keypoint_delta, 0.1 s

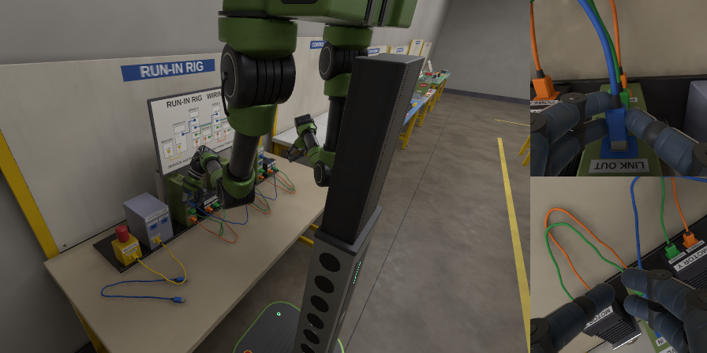R 172 600 1239, -38 91 18, -85 -26 -46, 6, tips 0 -12 146, 12 11 146, -12 11 147. L -284 698 938, -6 100 8, -71 1 -71, 9, tips 0 13 144, 12 -13 146, -12 -13 146. Base. Camera 843, 2 50 87, 100 -5 0

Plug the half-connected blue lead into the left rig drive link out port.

R500500500503501503495499499t500500500i500500501m500500499 L495496503505501507493501495t500486494i500512495m500513495 B500500500
